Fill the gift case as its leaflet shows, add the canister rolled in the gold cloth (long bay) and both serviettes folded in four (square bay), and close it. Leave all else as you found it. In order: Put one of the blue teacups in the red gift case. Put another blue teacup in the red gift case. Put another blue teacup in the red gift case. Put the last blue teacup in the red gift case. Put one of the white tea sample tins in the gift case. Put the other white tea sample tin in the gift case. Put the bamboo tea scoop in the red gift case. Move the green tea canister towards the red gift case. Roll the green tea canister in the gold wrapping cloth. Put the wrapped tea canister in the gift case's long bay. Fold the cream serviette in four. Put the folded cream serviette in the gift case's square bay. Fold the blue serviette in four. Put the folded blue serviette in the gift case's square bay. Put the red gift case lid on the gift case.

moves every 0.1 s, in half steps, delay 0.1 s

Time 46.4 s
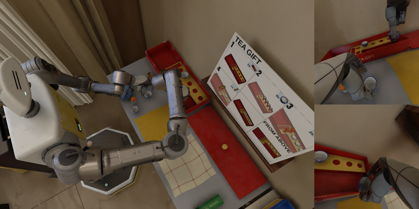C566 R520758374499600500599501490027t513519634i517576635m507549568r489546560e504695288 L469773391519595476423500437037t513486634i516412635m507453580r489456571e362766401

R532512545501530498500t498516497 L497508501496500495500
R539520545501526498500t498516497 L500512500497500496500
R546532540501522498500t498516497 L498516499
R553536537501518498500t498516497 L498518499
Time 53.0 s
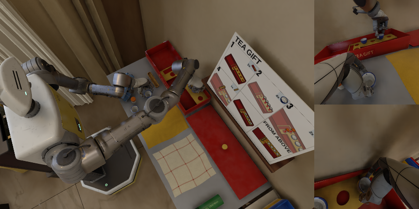C566 R544773393500600500592500461036t512513634i516583636m507548570r489546562e485695327 L468780391522594474423500437027t514480634i516423635m507452568r489454560e357767400

Rt500502500m500500507r500499506 Lt499487498
Rt501503500m500500506r500500504 Lt499487498
Rm500499505r500500503 Lt499487498
Lt499487498
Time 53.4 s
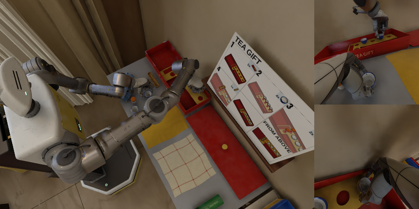C566 R544773393500600500592500461036t513515634i516586636m507548578r489543570e485695327 L468780391522594474423500437027t513481634i516423635m507452568r489454560e357767400

Rr500500501 Lt499487498
Lt499487498
Lt499487498
Lt499487498
Lt499487498
R497494496 Lt499487498
R497478496 Lt499487498i502513497
R492460493 Lt499487498
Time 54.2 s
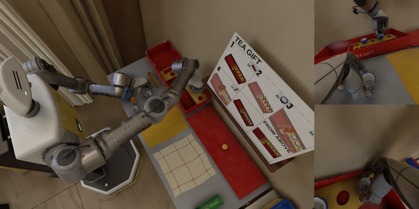C566 R544772393500600500592500462035t513516634i516586636m507547580r489543571e485695327 L468780391522594474423500437027t513481634i516424635m507452568r489454560e357767400

R474450481502496501500 Lt499487498
R452452466502492501500 Lt499487498
R439460454500490500500 Lt499487498
R432470450499488502500 Lt499487498
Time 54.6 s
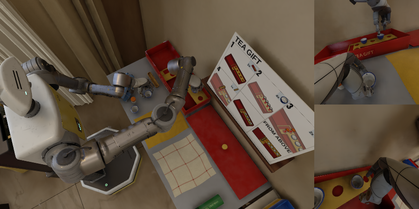C566 R538763389501600501594499465035t513516634i516586636m507547580r489543571e494691316 L468780391522594473423500437027t513481634i517424635m507452568r489454560e356767400

R432476450500486504500 Lt499487498
R439480450498484503500e526498437 Lt499487498
R456482448498476503500 Lt499487498
R470486447499470502500 Lt499487498
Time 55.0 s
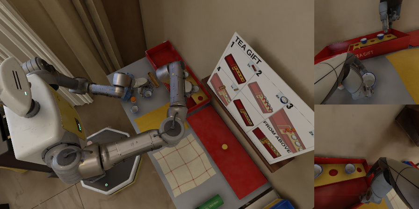C566 R524758378501600501597499476035t513516634i516586636m507547580r489543571e502689300 L468780390522594473423500437027t513481634i517424635m507452568r489454560e356767400

R477490443499468502500 Lt499487498i501512498
R479490443499468502500 Lt499487498
R479490443499468502500 Lt499487498
R478490444499468502500 Lt499487498
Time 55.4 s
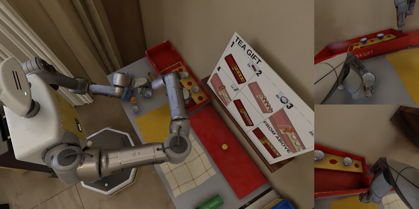C566 R519756365501600501600499503035t513516634i516586636m507547580r489543571e507685280 L468780390522594473423500437027t513481634i517424635m507452568r489454560e356767400

R480490445499468502500 Lt499487498
R483488445499468502500 Lt499487498
R489488446503468499500 Lt499487498
R497486448505468496500 Lt499487498
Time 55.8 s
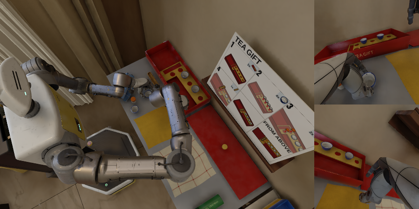C566 R516754355501600501597499524035t513516634i516586636m507547580r489543571e508682267 L468780390522594473423500437027t513481634i517424636m507452568r489454560e356767400

R503484446506468494500 Lt499487498
R504484447506468494500 Lt499487498
R504486447506470494500 Lt499487498
R504486447507470492500 Lt499487498
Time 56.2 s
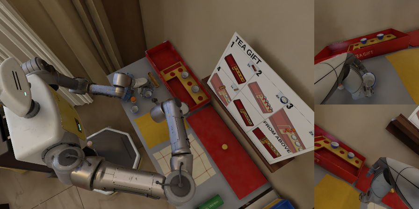C566 R517751344505600505588493547035t513516634i516586636m507547580r489543571e507677249 L468780390522594474423500437027t513481634i517424636m507452568r489454560e356767400

R503484449507470492500 Lt499487498
R503484449507468495500 Lt499487498
R506486448507468495500 Lt499487498
R506484448507470492500 Lt499487498
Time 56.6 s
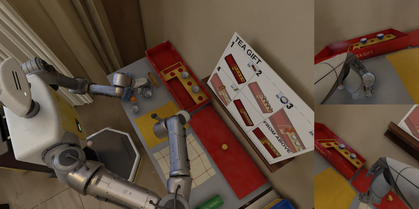C566 R518748333509599512574486565035t513516634i516586636m507547580r489543571e502671231 L468780390522594474423500437027t513481634i517424636m507452568r489454560e356767400

R504484447507470492500 Lt499487498
R503486449506468494500 Lt499487498
R503486449506468494500 Lt499487498
R504486452507470495500 Lt499487498
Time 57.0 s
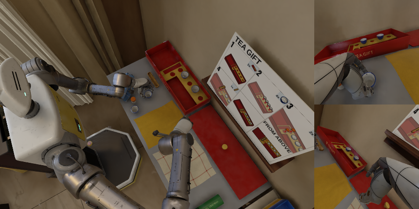C566 R519745320511598519554478582035t513516634i516586636m507547580r489543571e492662213 L468780390522594474423500437027t513481634i517424636m507452568r489454560e357767400

R503488463506476497500 Lt499487498
R506490473505484496500e489454499 Lt499487498
R505494487 Lt499487498
R499498497502498501500 Lt499487498
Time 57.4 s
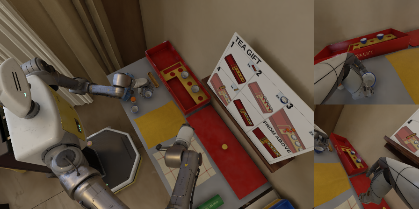C566 R521743314512597523542474587035t513516634i516586636m507547580r489543571e488655210 L468780390522594474423500437027t513481634i517424636m507452568r489454560e357767400

Lt499487498
R496498503 Lt499487498
Lt499487498
Lt499487498
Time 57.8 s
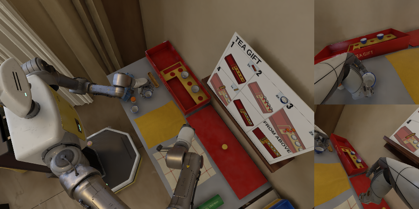C566 R521743314511596524542474587035t513516634i516586636m507547580r489543571e488653211 L469780390522594474423500437027t513481634i517424636m507452568r489454560e357767400

Lt499487498
Lt499487498
R495500504 Lt499487498
R494500506 Lt499487498
Lt499487498
Lt499487498
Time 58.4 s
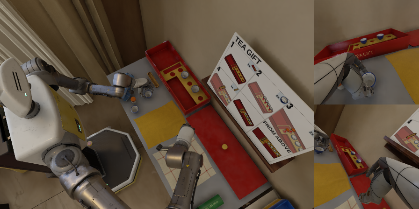C566 R520743315511597524542474587035t513516634i516586636m507547580r489543571e488653211 L469780390522594474423500437027t513481634i517424636m507452568r489454560e357767400

Lt499487498
Lt499487498
Lt499487498
R494496503501502503500 Lt499487498
R488494509506506510500 Lt499487498
R480490516511512518500 Lt499487498
R474486522518516526500 Lt499487498
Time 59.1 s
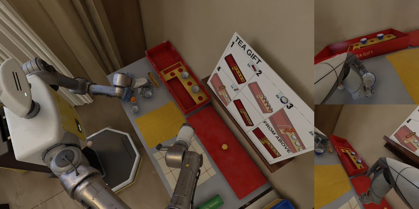C566 R520743316508596525545474586035t513516634i516586636m507547580r489543571e488653211 L469780390522594474423500437027t513481634i517424636m507452568r489454560e357767400

R467480525522522538500 Lt499487498
R464472532526528547500 Lt499487498
R462466539531532556500 Lt499487498
R463458541536538563500 Lt499487498
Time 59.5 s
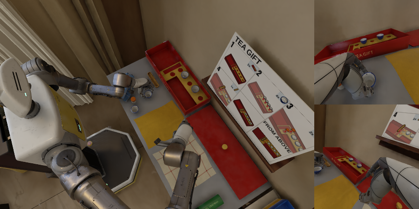C566 R512737323485589543568478570035t513516634i516586636m507547580r489543571e488657210 L469780390522594474423500437027t513481634i517424636m507452568r489454560e357767400

R467448543540542573500 Lt499487498
R470440541542546581500 Lt499487498
R480434539544548589500 Lt499487498
R491432536546552597500e501520498 Lt499487498
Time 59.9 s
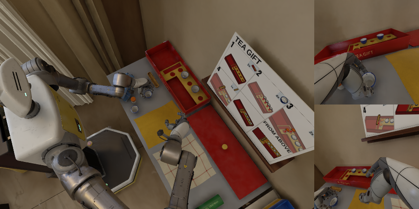C566 R506726332463561570589502545035t513516634i516586636m507547580r489543571e488659209 L469780390522594474423500437027t513481634i517424636m507452568r489454560e357767400

R507432529549554605500e500522496 Lt499487498
R519434520550556611500e498526495 Lt499487498
R532440509553556614500e496528491 Lt499487498
R545450498553558619500 Lt499487498
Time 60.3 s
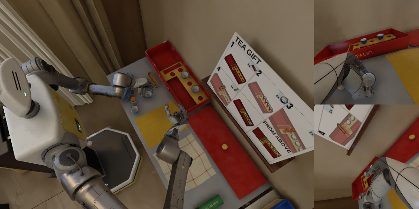C566 R508709339473502596578560520035t513516634i516586636m507547580r489543571e487662207 L469780390522594474423500437027t513481634i517424636m507452568r489454560e357767400

R552464488553558622500 Lt499487498
R554482477552558623500 Lt499487498
R554502469553560622500e495524493 Lt499487498
R551518462555560623500e495518493 Lt499487498
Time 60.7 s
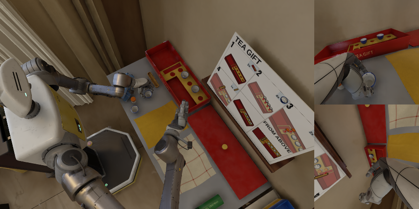C566 R522700336533466588513594532035t513516634i516586636m507547580r489543571e486667205 L469780390522594474423500437027t513481634i517424636m507452568r489454560e357768400

R541532459554560620500 Lt499487498
R529542457554560617500 Lt499487498
R517552457552562612500 Lt499487498
R507558458550562608500 Lt499487498
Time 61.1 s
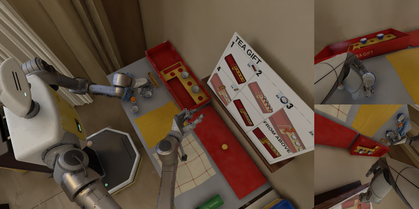C566 R534708325587495549462558572035t513516634i516586636m507547580r489543571e484671202 L469780390522594474423500437027t513481634i517424636m507452568r489454560e357767400

R496560461546560602500 Lt499487498
R486558464543560595500e493512492 Lt499487498
R479554468540558589500e493508492 Lt499487498
R474550472537556581500e493510492 Lt499487498
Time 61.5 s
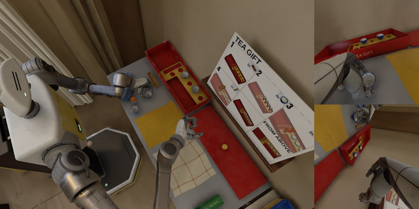C566 R534726314579560514486495599035t513516634i516586636m507547580r489543571e481675199 L469780390522594474423500437027t513481634i517424636m507452568r489454560e357767400

R470544476532554573500e494514494 Lt499487498
R471538479527550566500 Lt499487498
R470532483522544558500 Lt499487498
R471528486518540549500 Lt499487498
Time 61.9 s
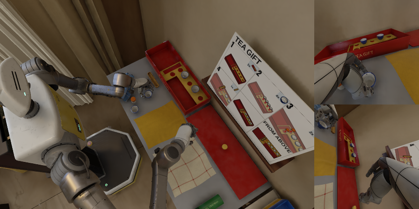C566 R527736309546588508527477593035t513516634i516586636m507547580r489543571e479677198 L469780390522594474423500437027t513481634i517424636m507452568r489454560e356766400

R476522489514534540500 Lt499487498
R480518491512528532500 Lt499487498
R483510493509522525500 Lt499487498
R488506498505514516500 Lt499487498
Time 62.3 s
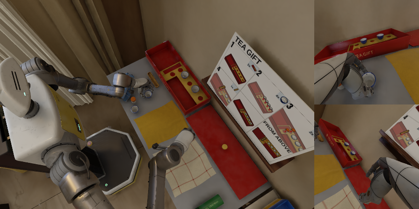C566 R521742306516598512560481578035t513516634i516586636m507547580r489543571e478678196 L469780390522594474423500437027t513481634i517424636m507452568r489454560e356767400

R491502500502506508500 Lt499487498
Lt499487498
Lt499487498
Lt499487498
